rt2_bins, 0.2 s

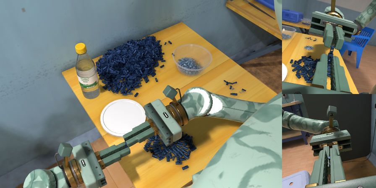R 457 128 161, 0 99 -11, 100 1 3, 7. L 457 146 126, -1 -100 0, -100 1 0, 8. Camera 144 253 728, 58 -30 -76, -47 -88 -2

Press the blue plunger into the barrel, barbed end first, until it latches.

0 128 128 127 128 128 128 254 128 128 128 128 128 128 255
